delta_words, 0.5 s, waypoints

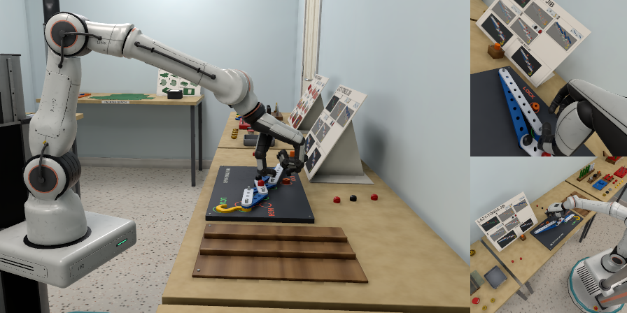R 132 336 1146, 4 100 1, 97 -4 22, 12, tips 25 43 155, 25 91 157, 9 62 105, -14 57 93, -30 56 85. Base. Camera 372, 0 24 97, 100 -1 0

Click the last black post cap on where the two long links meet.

R right 155 near 62 cw 31 tipright 1 open 1t500500500i500500499m500500500r500500499l500500500 B500500500
